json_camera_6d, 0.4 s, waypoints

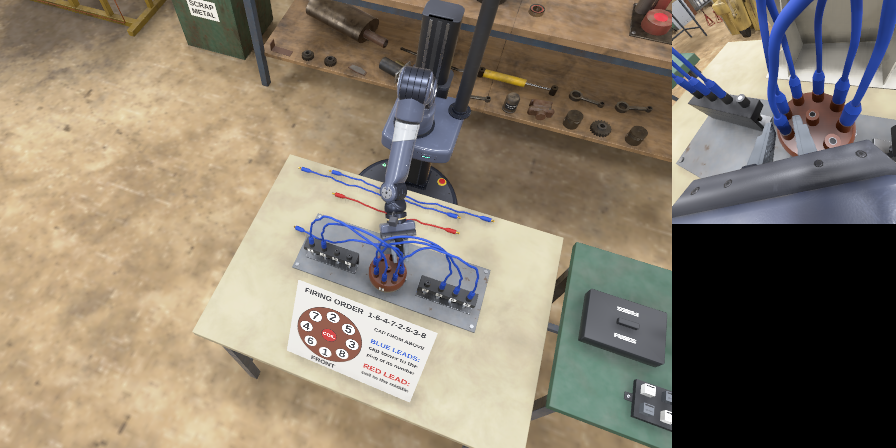R 213 113 1537, 12 98 13, -99 13 -4, 27. Base. Camera 1529, -3 -49 -87
{"arm": {"position": [0.213, 0.113, 1.537], "rotation": [0.057, 0.126, -0.990, -0.991, 0.129, -0.040], "gripper": 0.027}, "base": [0.000, 0.000, 0.000]}

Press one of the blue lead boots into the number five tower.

{"arm": {"position": [0.209, 0.079, 1.528], "rotation": [0.057, 0.127, -0.990, -0.991, 0.129, -0.041], "gripper": 0.027}, "base": [0.000, 0.000, 0.000]}
